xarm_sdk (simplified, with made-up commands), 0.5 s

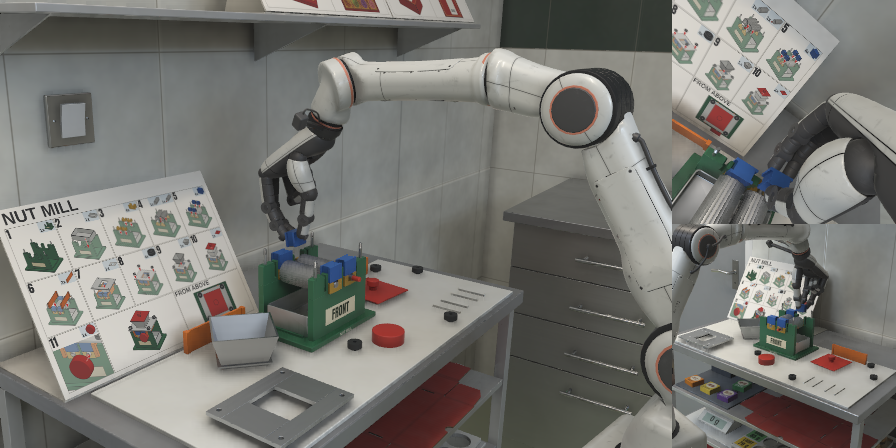R 740 116 177, -14 -3 -99, 97 18 -14, 16, tips 22 46 176, 33 83 178, 9 84 178, -14 61 79, -31 60 73. Base. Camera -191 907 530, 69 -67 -27, -69 -72 2
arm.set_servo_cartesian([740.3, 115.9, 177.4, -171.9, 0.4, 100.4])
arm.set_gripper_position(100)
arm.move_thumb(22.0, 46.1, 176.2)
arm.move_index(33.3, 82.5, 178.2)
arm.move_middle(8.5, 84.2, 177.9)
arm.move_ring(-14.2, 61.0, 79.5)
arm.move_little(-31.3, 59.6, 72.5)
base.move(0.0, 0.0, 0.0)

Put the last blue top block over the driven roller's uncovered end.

arm.set_servo_cartesian([740.5, 114.6, 174.5, -172.3, 0.0, 100.2])
arm.set_gripper_position(7)
arm.move_thumb(23.2, 63.9, 171.0)
arm.move_index(31.7, 73.7, 175.3)
arm.move_middle(8.1, 75.8, 174.6)
arm.move_ring(-14.3, 61.4, 79.2)
arm.move_little(-30.6, 59.1, 72.9)
base.move(-0.1, -0.3, 0.0)
